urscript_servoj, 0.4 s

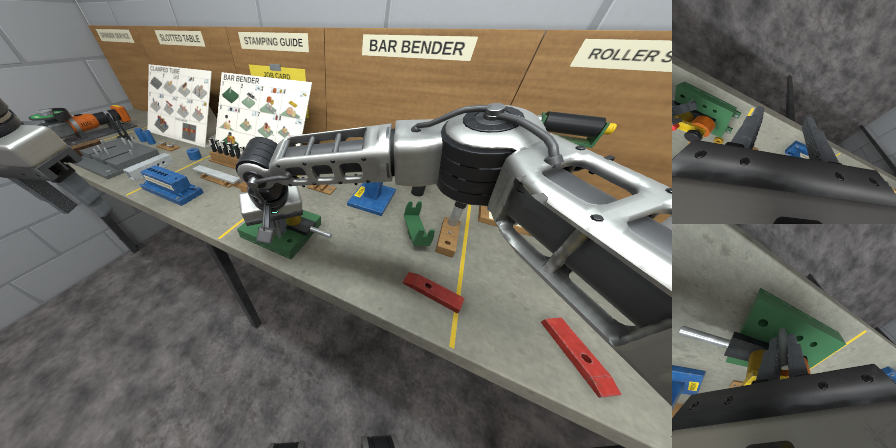R joints 95 -6 -104 69 -98 69 -117, 512 110 55, 33 9 -94, -26 97 0, 11. L joints 114 75 -96 104 -83 97 -161, 423 377 199, 16 -3 -99, 17 98 0, 55. Torso joints 392. Base. Head -3 42. Camera 123 -4 412, 74 -4 -67, -5 -100 0
servoj([1.6512, -0.0987, -1.8083, 1.2026, -1.7153, 1.1986, -2.0404]) # right
rq_move(229) # right
servoj([1.9904, 1.3028, -1.6685, 1.8083, -1.4465, 1.6865, -2.8039]) # left
rq_move(128) # left
set_torso([0.392])
set_base([0.000, 0.000, 0.0000])
set_head([-0.0534, 0.7334])

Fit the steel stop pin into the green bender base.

servoj([1.6508, -0.0953, -1.8098, 1.2079, -1.7172, 1.1971, -2.0378]) # right
rq_move(195) # right
set_base([0.000, 0.000, -0.0001])
